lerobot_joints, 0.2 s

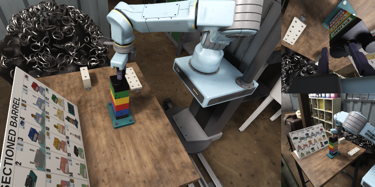R joints -57 56 -82 103 30 90 149, 543 85 224, 0 0 -100, 57 82 0, 41. Torso joints 539. Base. Camera 707 621 667, -29 -63 -72, -93 35 7
{"j1.pos": -57.0, "j2.pos": 55.6, "j3.pos": -81.7, "j4.pos": 103.1, "j5.pos": 30.5, "j6.pos": 90.4, "j7.pos": 148.7, "grip.pos": 57, "t1.pos": 539.2, "forward.pos": 0.0, "left.pos": 0.0, "turn_left.pos": 0.0}

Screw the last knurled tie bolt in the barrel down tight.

{"j1.pos": -54.0, "j2.pos": 50.0, "j3.pos": -73.6, "j4.pos": 101.4, "j5.pos": 27.3, "j6.pos": 83.1, "j7.pos": 127.9, "grip.pos": 57, "t1.pos": 539.2, "forward.pos": 0.0, "left.pos": 0.1, "turn_left.pos": 0.0}
